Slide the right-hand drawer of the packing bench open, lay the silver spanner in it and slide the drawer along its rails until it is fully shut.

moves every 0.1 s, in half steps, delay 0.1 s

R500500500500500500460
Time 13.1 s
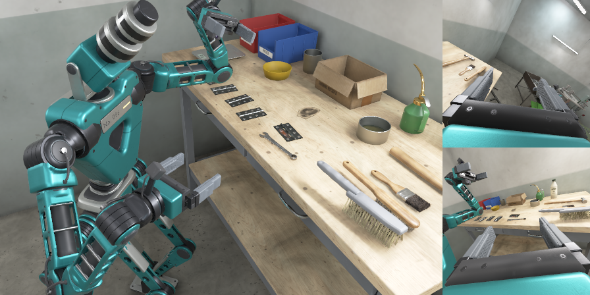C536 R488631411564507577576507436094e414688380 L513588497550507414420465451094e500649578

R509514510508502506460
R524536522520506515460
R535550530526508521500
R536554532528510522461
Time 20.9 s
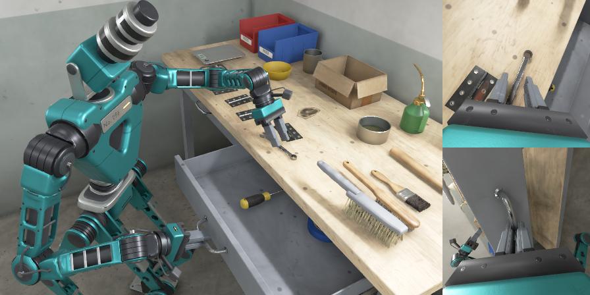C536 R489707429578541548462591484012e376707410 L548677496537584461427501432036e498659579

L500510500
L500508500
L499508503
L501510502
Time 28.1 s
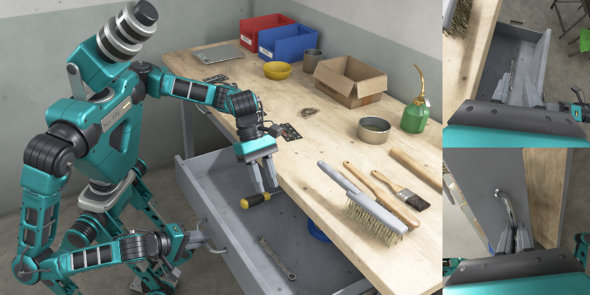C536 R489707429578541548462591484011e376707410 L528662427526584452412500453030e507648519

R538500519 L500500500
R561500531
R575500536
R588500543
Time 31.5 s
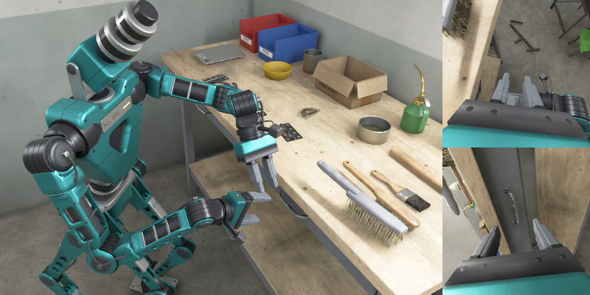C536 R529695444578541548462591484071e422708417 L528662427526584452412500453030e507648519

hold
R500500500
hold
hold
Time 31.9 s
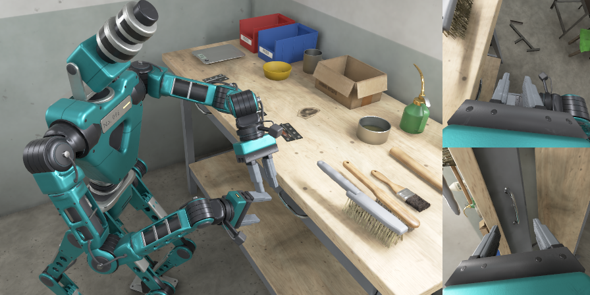C536 R529695444577541548462591484071e422708417 L528662427526584452412500453030e507648519

hold
hold
hold
hold
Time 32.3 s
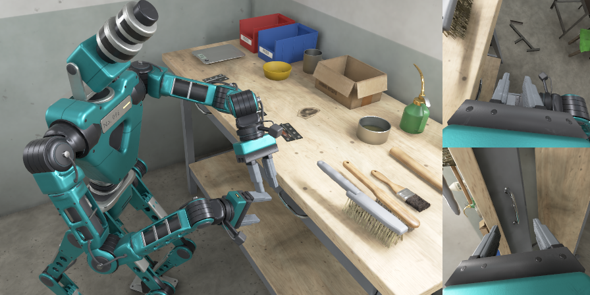C536 R529695444577541548462591484071e422708417 L528662427526584452412500453030e507648519

done
